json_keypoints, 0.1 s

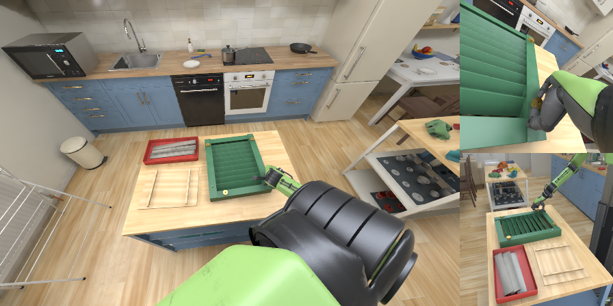R 336 -446 54, 0 0 -100, 65 -76 0, 14, tips 19 27 106, 17 68 109, 6 44 71, -10 41 64. Base. Head -35 52. Camera 112 -43 818, 51 -35 -79, -57 -82 0
{"arm": {"points": [336.2, -446.4, 174.0, 325.2, -433.3, 54.0, 347.4, -459.5, 54.0], "thumb": [19.0, 27.1, 106.5], "index": [17.2, 68.5, 108.5], "middle": [6.5, 44.4, 71.3], "ring": [-10.0, 41.1, 63.7]}, "base": [0.0, 0.0, 0.000], "head": [-0.609, 0.906]}

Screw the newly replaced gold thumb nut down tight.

{"arm": {"points": [335.9, -446.5, 173.8, 325.2, -433.9, 53.8, 346.5, -459.1, 53.8], "thumb": [6.7, 28.1, 106.4], "index": [28.5, 65.9, 108.5], "middle": [6.5, 44.4, 71.0], "ring": [-9.9, 41.1, 63.5]}, "base": [0.1, 0.0, 0.000], "head": [-0.608, 0.906]}
